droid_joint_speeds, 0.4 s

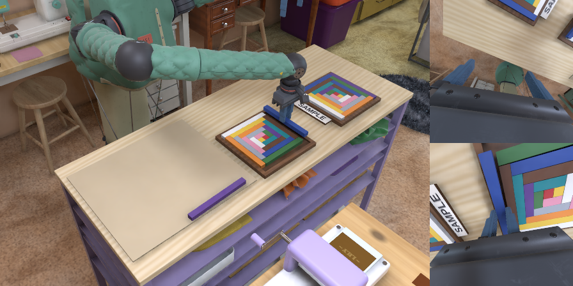R joints 112 23 -113 89 110 -77 71, 836 -13 55, 0 0 -100, -19 -98 0, 19. L joints 116 59 -86 114 113 -108 59, 630 303 290, 0 0 -100, 0 -100 0, 110. Torso joints 466. Camera 1384 -1063 983, -47 57 -67, 77 64 0

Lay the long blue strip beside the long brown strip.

[0.00, 0.01, -0.04, 0.02, 0.00, 0.04, 0.00, 0.84, 0.00, 0.00, 0.00, 0.00, 0.00, 0.00, 0.00, 0.00, -0.001]
